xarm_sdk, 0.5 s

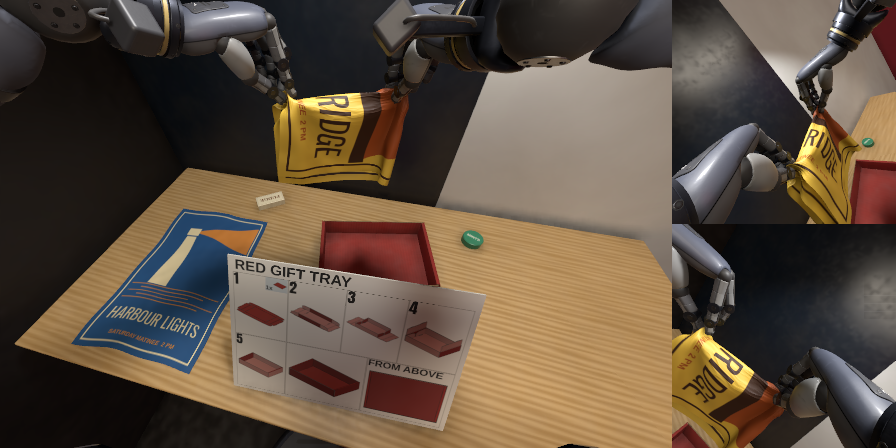R 523 -87 1283, 46 11 -88, 86 22 47, 0, tips 15 38 125, 21 53 126, 3 51 127, -13 47 122, -28 49 109. L 517 75 1283, 30 -36 -88, -57 67 -47, 0, tips 16 -40 125, 24 -53 127, 4 -52 125, -13 -47 122, -28 -49 109. Base. Head 0 49. Camera 129 0 1441, 66 0 -75, 0 -100 0
right.set_servo_cartesian([522.8, -86.6, 1283.0, 152.0, 0.3, 104.2])
right.set_gripper_position(0)
right.move_thumb(15.1, 38.2, 125.4)
right.move_index(21.4, 52.9, 126.2)
right.move_middle(3.1, 51.3, 126.9)
right.move_ring(-12.8, 47.1, 122.0)
right.move_little(-27.9, 49.0, 109.4)
left.set_servo_cartesian([516.6, 75.4, 1282.6, -152.1, 0.0, -139.4])
left.set_gripper_position(0)
left.move_thumb(16.2, -40.1, 125.4)
left.move_index(23.6, -53.3, 126.6)
left.move_middle(4.1, -51.8, 125.4)
left.move_ring(-12.5, -47.3, 121.9)
left.move_little(-27.8, -49.3, 109.0)
base.move(0.0, 0.0, 0.0)
head.move(-0.1, 48.8)

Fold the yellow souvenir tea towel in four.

right.set_servo_cartesian([522.8, -85.5, 1282.9, 152.0, 0.3, 104.5])
right.move_thumb(18.6, 70.6, 109.7)
right.move_index(19.3, 34.5, 117.9)
right.move_middle(4.5, 40.6, 120.9)
right.move_ring(-12.8, 47.9, 122.0)
right.move_little(-27.8, 49.5, 109.4)
left.set_servo_cartesian([515.8, 77.2, 1283.4, -152.0, 0.0, -139.5])
left.move_thumb(18.8, -72.4, 109.5)
left.move_index(18.8, -33.1, 117.8)
left.move_middle(4.7, -43.5, 121.1)
left.move_ring(-12.5, -47.2, 121.8)
left.move_little(-27.7, -49.2, 109.0)
base.move(12.9, -0.5, -4.4)
head.move(-0.1, 49.0)
